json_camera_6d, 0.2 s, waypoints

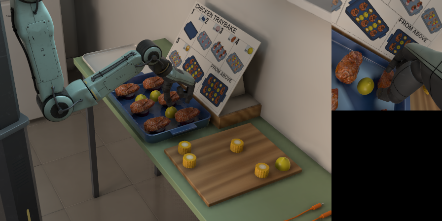R 47 -35 1776, -2 82 57, 93 -19 31, 31, tips 19 22 149, 19 91 150, 8 53 81, -13 49 72. Base. Camera 1900, 2 -83 -56
{"arm": {"position": [0.047, -0.035, 1.776], "rotation": [-0.361, -0.535, 0.764, 0.932, -0.189, 0.308], "gripper": 0.031, "thumb": [0.019, 0.022, 0.149], "index": [0.019, 0.091, 0.150], "middle": [0.008, 0.053, 0.081], "ring": [-0.013, 0.049, 0.072]}, "base": [0.000, 0.000, 0.000]}

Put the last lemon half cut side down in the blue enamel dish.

{"arm": {"position": [0.088, -0.021, 1.746], "rotation": [-0.298, -0.542, 0.785, 0.954, -0.146, 0.261], "gripper": 0.031, "thumb": [0.019, 0.022, 0.149], "index": [0.019, 0.091, 0.150], "middle": [0.008, 0.053, 0.088], "ring": [-0.013, 0.049, 0.078]}, "base": [0.000, 0.000, -0.001]}
